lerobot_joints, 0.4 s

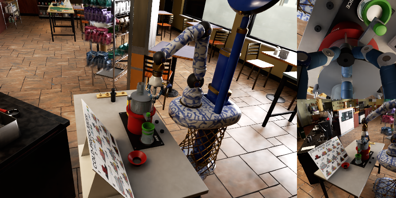R joints 19 -1 31 123 0 57 10, 381 68 274, 2 -1 -100, 100 3 2, 20, tips 0 -19 145, 15 9 146, -15 10 146. Torso joints 490. Base. Camera 834 1052 878, -34 -80 -50, -94 34 9
{"j1.pos": 19.2, "j2.pos": -1.0, "j3.pos": 31.2, "j4.pos": 123.2, "j5.pos": -0.1, "j6.pos": 56.9, "j7.pos": 10.4, "grip.pos": 14, "thumb_x.pos": 0.0, "thumb_y.pos": -18.8, "thumb_z.pos": 144.9, "index_x.pos": 14.8, "index_y.pos": 9.1, "index_z.pos": 146.2, "middle_x.pos": -15.0, "middle_y.pos": 9.6, "middle_z.pos": 145.9, "t1.pos": 490.2, "forward.pos": 0.0, "left.pos": 0.0, "turn_left.pos": 0.0}

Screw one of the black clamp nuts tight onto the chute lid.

{"j1.pos": 19.1, "j2.pos": -1.5, "j3.pos": 30.8, "j4.pos": 123.8, "j5.pos": 0.4, "j6.pos": 56.9, "j7.pos": 60.0, "grip.pos": 4, "thumb_x.pos": 0.0, "thumb_y.pos": 1.2, "thumb_z.pos": 134.7, "index_x.pos": -7.7, "index_y.pos": -7.6, "index_z.pos": 129.9, "middle_x.pos": 5.8, "middle_y.pos": -8.7, "middle_z.pos": 130.8, "t1.pos": 490.1, "forward.pos": 0.0, "left.pos": -0.1, "turn_left.pos": 0.0}
